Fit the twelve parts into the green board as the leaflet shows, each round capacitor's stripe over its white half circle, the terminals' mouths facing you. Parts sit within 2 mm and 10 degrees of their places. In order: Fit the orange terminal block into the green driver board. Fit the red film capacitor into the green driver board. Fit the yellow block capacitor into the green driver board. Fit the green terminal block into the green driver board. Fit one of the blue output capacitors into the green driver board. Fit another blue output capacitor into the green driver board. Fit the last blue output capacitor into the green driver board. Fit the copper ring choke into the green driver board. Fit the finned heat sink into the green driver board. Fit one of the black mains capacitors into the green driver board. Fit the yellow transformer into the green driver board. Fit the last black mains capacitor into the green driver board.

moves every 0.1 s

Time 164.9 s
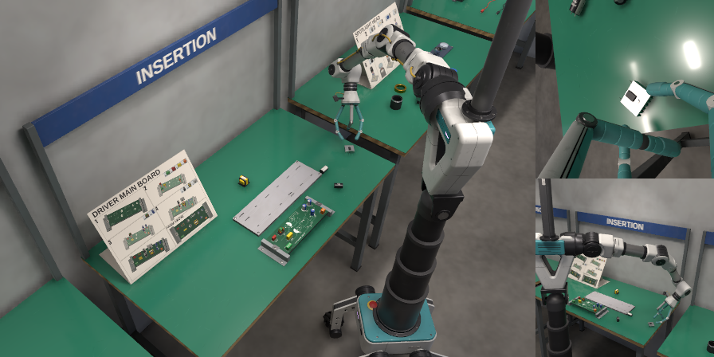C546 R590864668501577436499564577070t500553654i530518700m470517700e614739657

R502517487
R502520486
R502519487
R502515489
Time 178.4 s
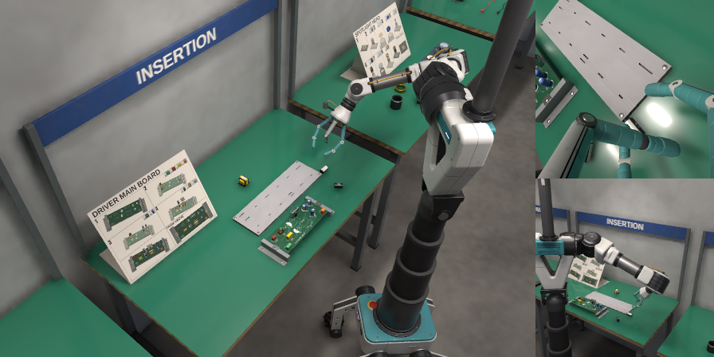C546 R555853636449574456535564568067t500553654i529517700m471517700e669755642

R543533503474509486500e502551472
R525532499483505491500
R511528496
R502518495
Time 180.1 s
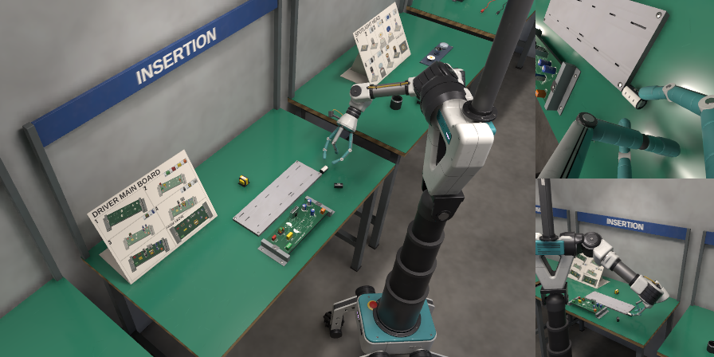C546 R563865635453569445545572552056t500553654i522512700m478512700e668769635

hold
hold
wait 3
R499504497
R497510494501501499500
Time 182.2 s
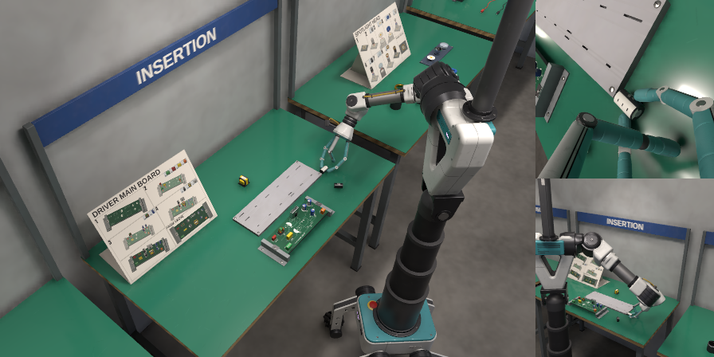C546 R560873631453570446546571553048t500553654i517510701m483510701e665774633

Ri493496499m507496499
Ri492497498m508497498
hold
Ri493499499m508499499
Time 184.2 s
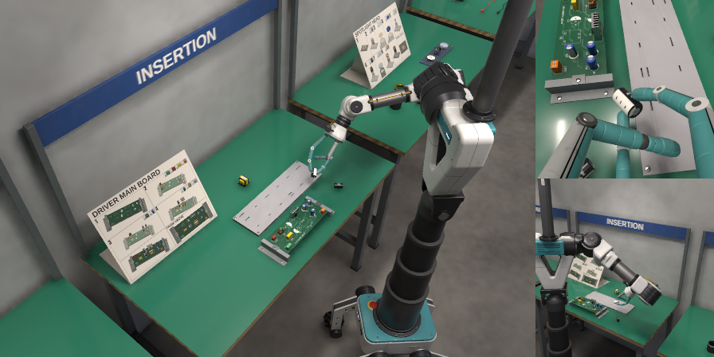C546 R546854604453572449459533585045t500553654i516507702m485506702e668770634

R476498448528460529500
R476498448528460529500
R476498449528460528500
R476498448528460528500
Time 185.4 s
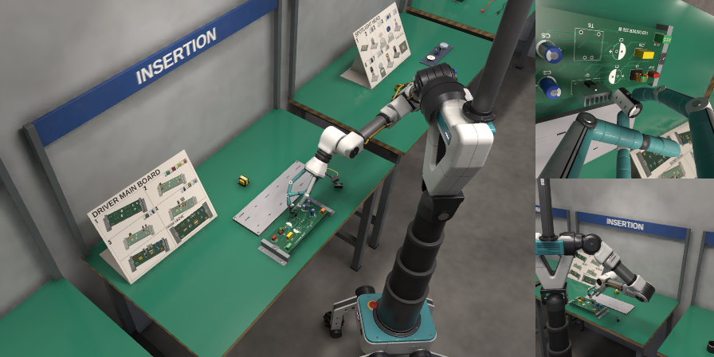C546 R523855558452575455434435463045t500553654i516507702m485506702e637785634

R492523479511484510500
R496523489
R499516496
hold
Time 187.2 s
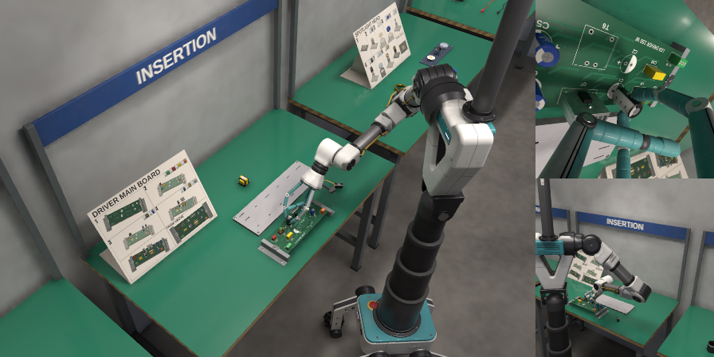C546 R521864553452574453447433447045t500553654i516507702m485506702e632788631

R500501499
R501501499
R501501499
R501502499
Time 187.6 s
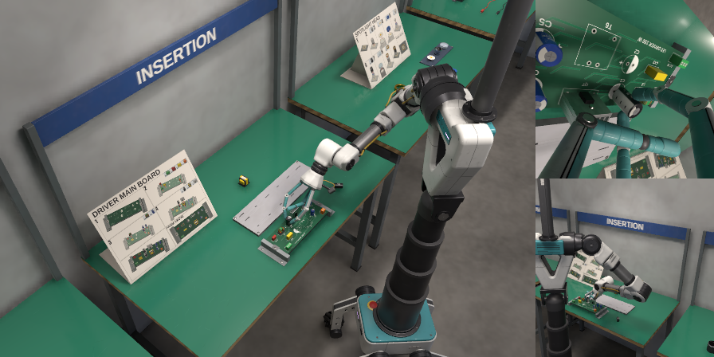C546 R521864553452574453448433447045t500553654i516507702m485506702e632788632

hold
hold
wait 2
R501500499
R501501499
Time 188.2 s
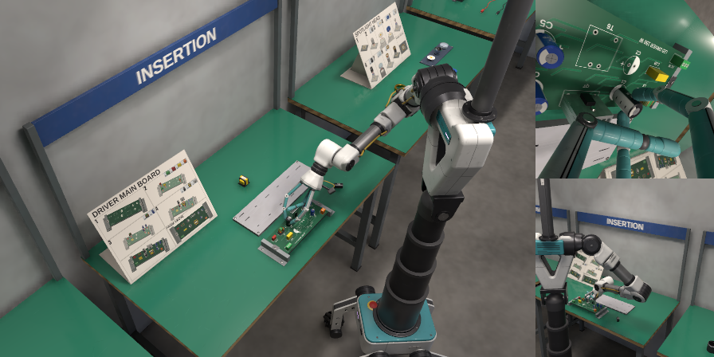C546 R521865553452574453448433447045t500553654i516507702m485506702e632788631

R501502499
R501502499
hold
hold
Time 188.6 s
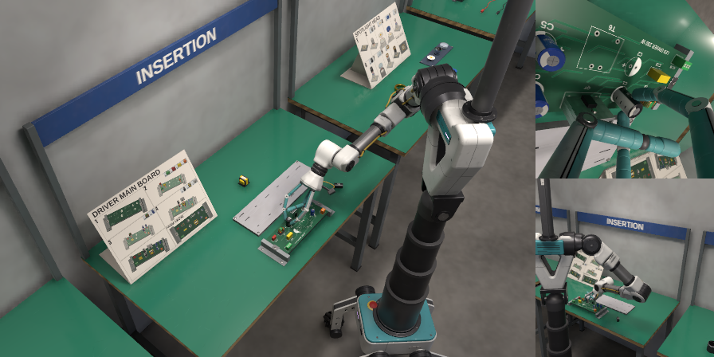C546 R521866553452574453448433447045t500553654i516507702m485506702e632788631

hold
R501500499i506503500m495503500
Ri505503499m496502499
Rm496502499
Ri505503499m495503499
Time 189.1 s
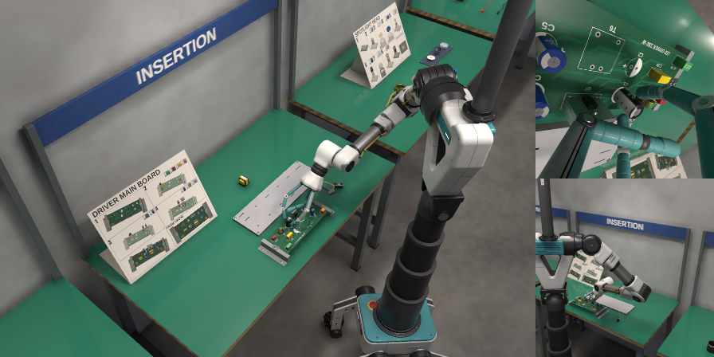C546 R521866553452574453448433447052t500553654i521510701m481509701e632789631

Ri504504499m496504499
Ri504504499m496504499
Ri504503499m495504500
Rm495503500
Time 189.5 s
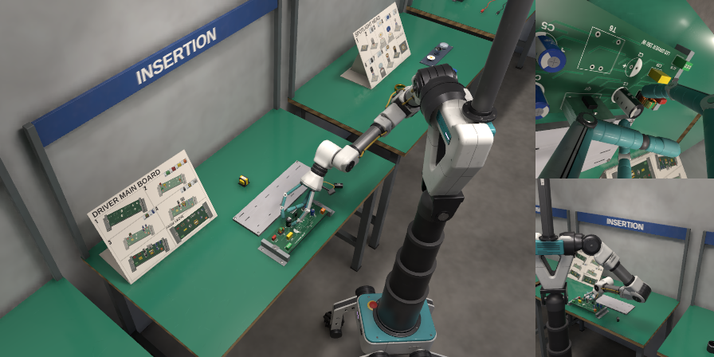C546 R521866553452574453448433447061t500553654i526515700m475514700e632789631

hold
hold
Rm500501500
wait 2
R503491501
R503483505
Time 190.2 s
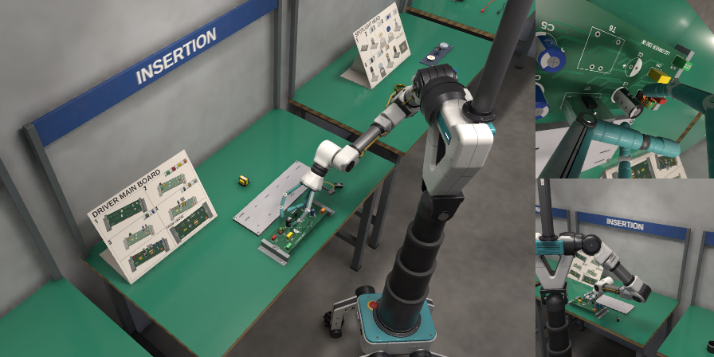C546 R521866553452574453448433447064t500553654i527515700m473516700e632788631

R498472514501499499500
R489466525503499498500
R475468539505498496500e469461532
R465475550507497494500e459459530
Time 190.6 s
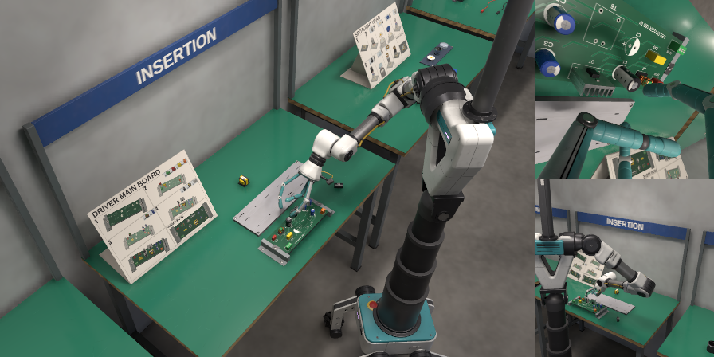C546 R518857560454576454448435445064t500553654i527515700m473516700e628780638

R457484557508496493500e454462524
R454490561509496492500e454469516
R453493562509496492500
R453495562509496492500
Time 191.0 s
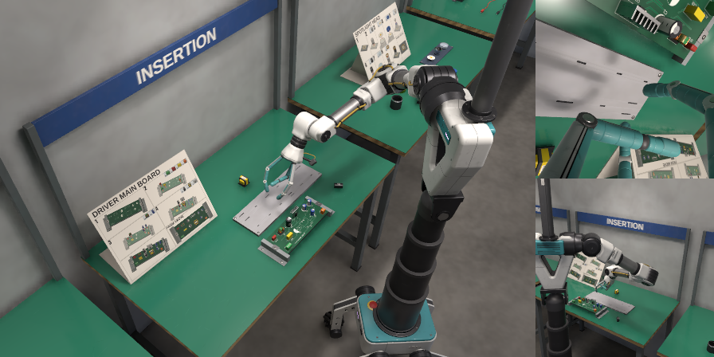C546 R505854579462583459445444438064t500553654i527515700m473516700e614771644

R453496562509496492500
R453497562509496492500
R453499561509497492500
R455503559509497492500
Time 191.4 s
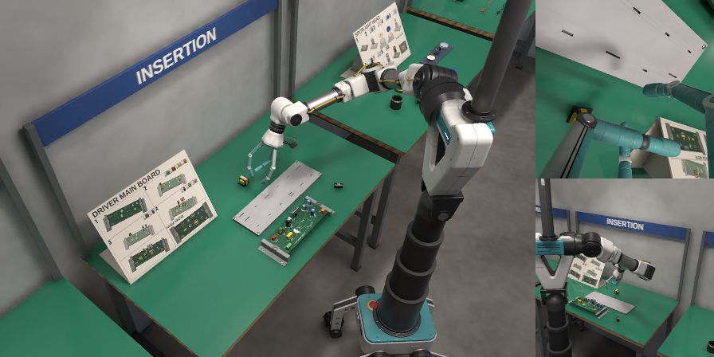C546 R490854600471589466444455431064t500553654i527515700m473516700e600769642

R460508551508497493500
R467513542507497494500
R479517526
R489517512
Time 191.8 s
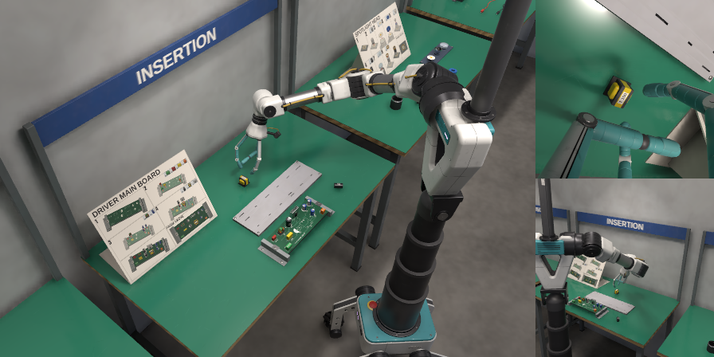C546 R479858615479593471443464426064t500553654i527515700m473516700e586771634

R497513503
hold
hold
hold
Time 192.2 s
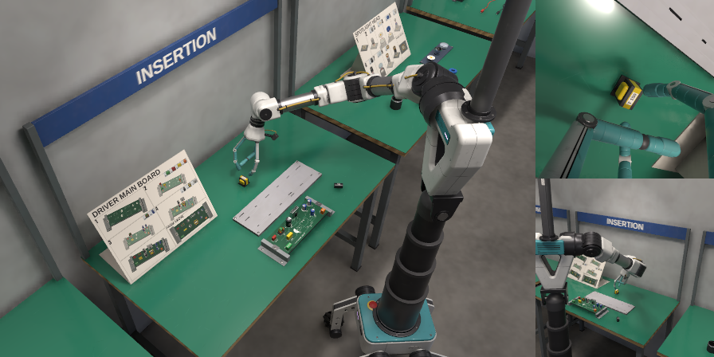C546 R478862616479594472443465425064t500553654i527515700m473516700e584772632

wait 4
R501498498
hold
hold
R500504498
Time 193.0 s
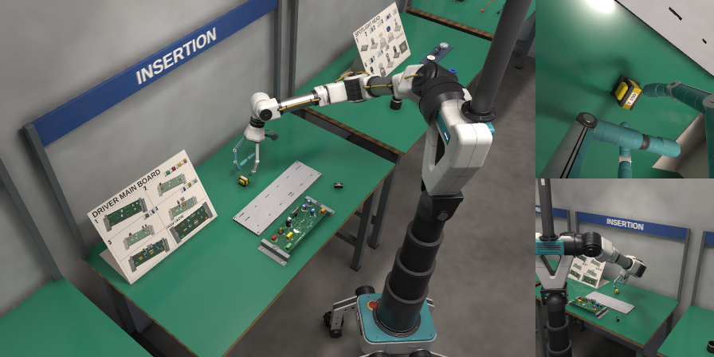C546 R478862616479594472443465425064t500553654i527515700m473516700e584773632

R499510496
R498518495
R498522493501501500500
R499521495
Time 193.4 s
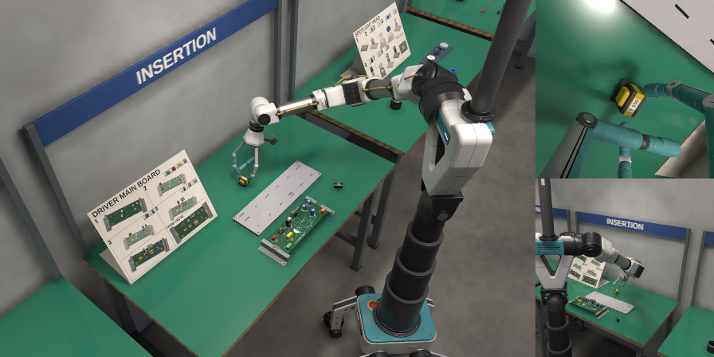C546 R477868615479594473443466426064t500553654i527515700m473516700e582775629

R499517495
R500510497
hold
hold
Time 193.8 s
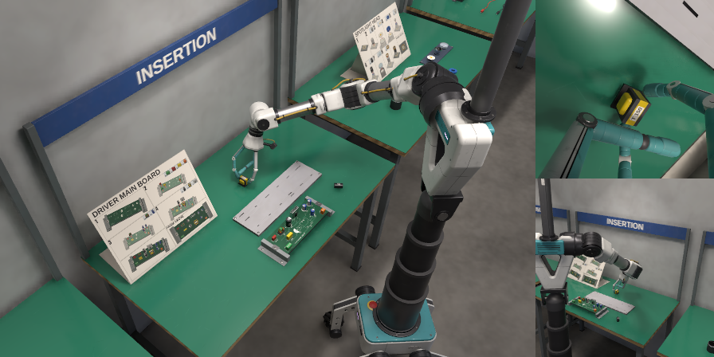C546 R477872614479594473442466426064t500553654i527515700m473516700e581777627

hold
hold
Ri496498502m504498502
hold
Ri495498501m505497501
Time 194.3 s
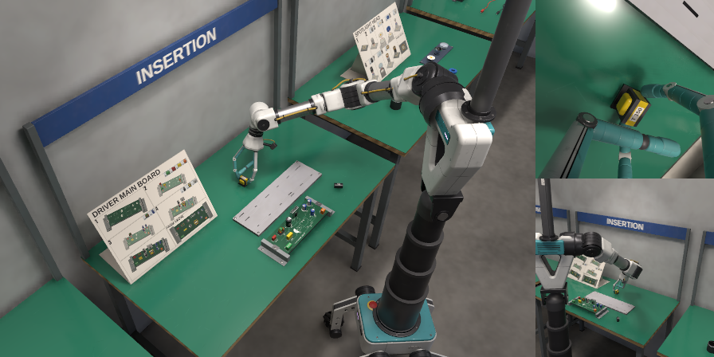C546 R477872614479594473442466426059t500553654i524513702m476514702e581777627

Ri493496500m507496500
Ri492496499m507495499
Ri492496499m508495499
Ri492497499
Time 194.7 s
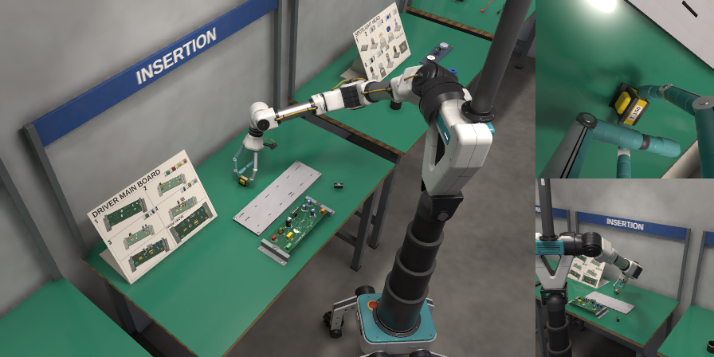C546 R477872614479594473442466426055t500553654i522511702m479511702e581777627

Ri492498499m508498499
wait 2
R501490499
R502479499
R503459497500498500500
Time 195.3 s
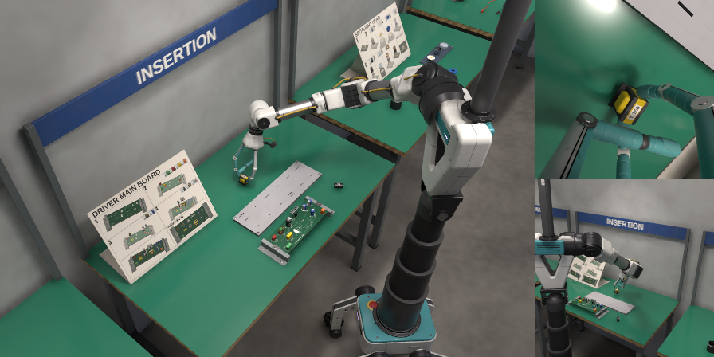C546 R477869614479594473442466426054t500553654i521510703m478510703e581776628

R506443494501496500500
R513431486502490500500
R522428476503483499500
R532433465504475499500
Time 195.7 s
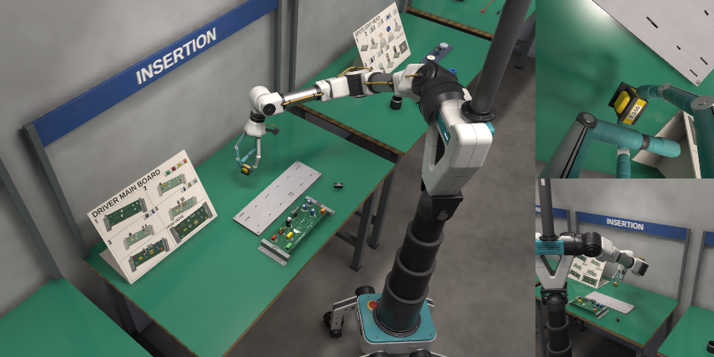C546 R481849610482595474451468419054t500553654i521510703m478510703e585769635

R540443457505468498500
R548461449505461498500
R553477444505457497500
R556489440503454497500
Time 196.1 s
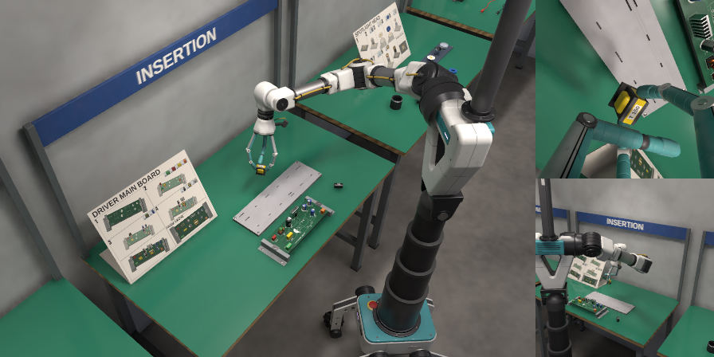C546 R496837594495597475488474404054t500553654i521510703m479510703e588764640

R557495439502453496500
R557497438500452496500
R558500438498453496500
R557507439496454496500
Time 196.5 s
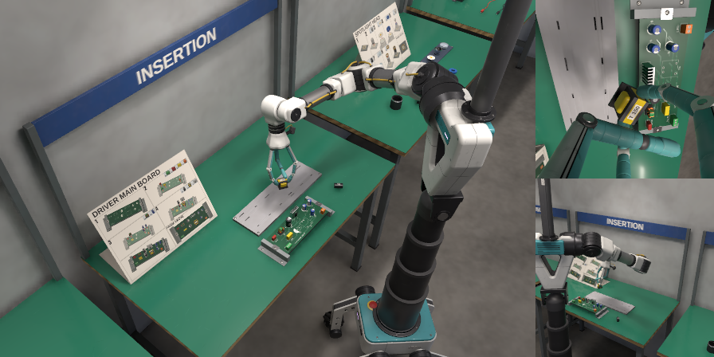C546 R514836575511597476536474410054t500553654i521510703m479510703e586765639

R555517441494456496500
R550532447494459496500
R543545454494465497500
R531554467495475498500
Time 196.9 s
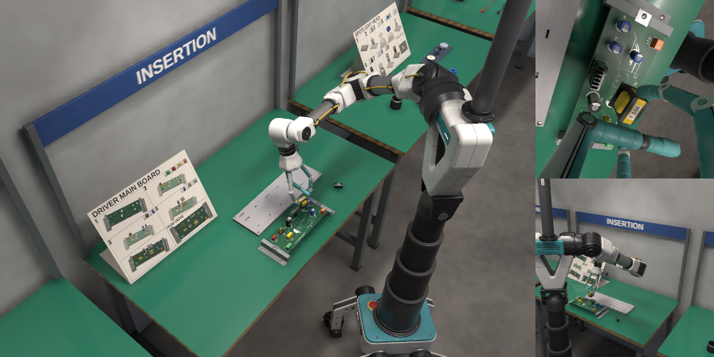C546 R530847558525595479569467435054t500553654i521510703m479510703e584772633

R519556480
R510548491498494499500
R504536496
R502521498
